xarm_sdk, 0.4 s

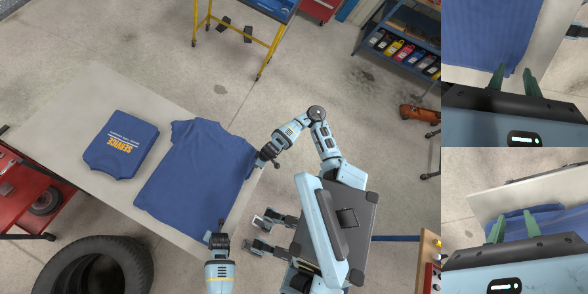R 402 -241 867, 0 -1 -100, 2 100 -1, 38. L 442 247 867, 1 -1 -100, -100 0 -1, 38. Base. Camera 578 301 2043, 5 -40 -91, -88 -45 15
right.set_servo_cartesian([402.1, -240.6, 866.7, -179.5, -0.2, 178.9])
right.set_gripper_position(291)
left.set_servo_cartesian([442.3, 247.0, 866.6, -179.7, -0.6, -90.3])
left.set_gripper_position(290)
base.move(0.0, 0.0, 0.0)

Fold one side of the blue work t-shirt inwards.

right.set_servo_cartesian([401.9, -240.8, 860.5, -179.6, -0.3, 178.9])
left.set_servo_cartesian([441.5, 247.8, 860.5, -179.6, -0.7, -90.3])
base.move(0.0, -0.2, 0.0)
